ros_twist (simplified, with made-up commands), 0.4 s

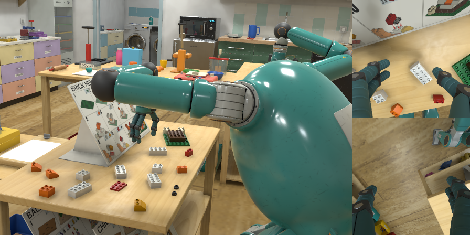R 248 -462 944, 0 1 -100, 0 100 1, 126, tips 0 -75 146, 12 74 147, -12 74 147. L 486 114 793, 1 0 -100, 5 -100 0, 80, tips 0 49 145, 12 -48 147, -12 -48 146. Base. Camera -402 1117 1251, 58 -77 -28, -79 -61 5

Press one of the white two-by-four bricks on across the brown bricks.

right_twist: {linear: {x: 0.000, y: 0.000, z: 0.000}, angular: {x: 0.00, y: 0.00, z: 0.00}}
right_gripper: {position: 0.126}
right_thumb: {thumb_x: 0.000, thumb_y: 0.000, thumb_z: 0.000}
right_index: {index_x: 0.000, index_y: 0.000, index_z: 0.000}
right_middle: {middle_x: 0.000, middle_y: 0.000, middle_z: 0.000}
left_twist: {linear: {x: -0.084, y: 0.244, z: -0.002}, angular: {x: -0.03, y: -0.01, z: 1.01}}
left_gripper: {position: 0.080}
left_thumb: {thumb_x: 0.000, thumb_y: 0.000, thumb_z: 0.000}
left_index: {index_x: 0.000, index_y: 0.000, index_z: 0.000}
left_middle: {middle_x: 0.000, middle_y: 0.000, middle_z: 0.000}
cmd_vel: {linear: {x: 0.000, y: 0.000}, angular: {z: 0.000}}
